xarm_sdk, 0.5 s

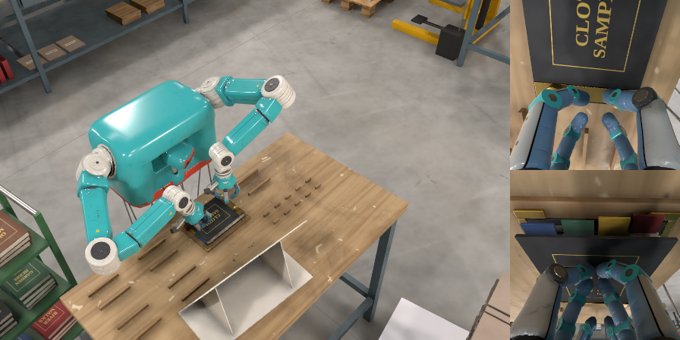R 310 -59 57, 1 41 -91, -72 64 28, 9, tips 0 -11 123, 12 0 123, 0 11 123, -12 0 123. L 300 67 78, 0 0 -100, -63 -78 0, 27, tips 0 20 122, 17 0 121, 0 -20 122, -20 0 122. Base. Camera 1316 -731 1494, -52 48 -71, 71 70 -4
right.set_servo_cartesian([310.4, -59.1, 56.7, 163.1, 17.6, -137.1])
right.set_gripper_position(62)
right.move_thumb(0.0, -11.2, 122.8)
right.move_index(11.7, 0.0, 123.0)
right.move_middle(0.0, 11.4, 123.1)
right.move_ring(-11.7, 0.0, 123.2)
left.set_servo_cartesian([300.1, 66.6, 77.6, 179.9, 0.2, -39.2])
left.set_gripper_position(180)
left.move_thumb(0.0, 19.9, 121.7)
left.move_index(16.9, 0.0, 120.8)
left.move_middle(0.0, -20.2, 122.2)
left.move_ring(-20.2, 0.0, 121.8)
base.move(0.0, 0.0, 0.0)

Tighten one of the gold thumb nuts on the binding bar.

right.set_servo_cartesian([310.5, -59.5, 51.9, 163.0, 17.3, -137.2])
right.set_gripper_position(109)
right.move_thumb(0.0, -18.1, 125.8)
right.move_index(15.9, 0.0, 125.1)
right.move_middle(0.0, 11.4, 123.7)
right.move_ring(-11.4, 0.0, 123.4)
left.set_servo_cartesian([353.0, 66.4, 58.1, 180.3, 0.2, -20.0])
left.set_gripper_position(214)
left.move_thumb(0.0, 22.8, 123.2)
left.move_index(21.9, 0.0, 122.8)
left.move_middle(0.0, -22.0, 123.0)
left.move_ring(-22.2, 0.0, 122.8)
